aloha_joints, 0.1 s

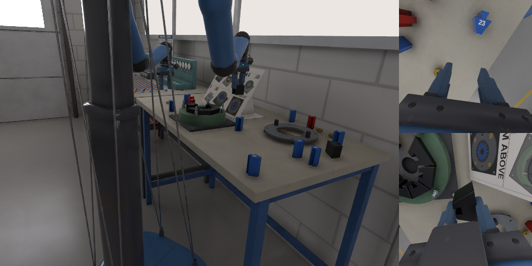R joints -13 30 84 0 -114 -54, 584 -97 189, 0 0 -100, 92 -39 0, 37. L joints 17 23 83 0 -107 59, 550 356 127, -1 0 -100, -97 25 1, 48. Torso joints 830. Base. Camera -624 -652 402, 79 51 -34, 55 -83 4
[0.289, 0.404, 1.457, -0.004, -1.866, 1.023, 0.51, -0.231, 0.518, 1.473, 0.001, -1.988, -0.943, 0.40, 0.830, 0.000, 0.000, 0.000]

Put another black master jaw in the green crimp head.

[0.290, 0.402, 1.460, -0.003, -1.866, 1.023, 0.51, -0.360, 0.497, 1.476, 0.001, -1.972, -1.198, 0.28, 0.830, 0.000, 0.000, 0.000]
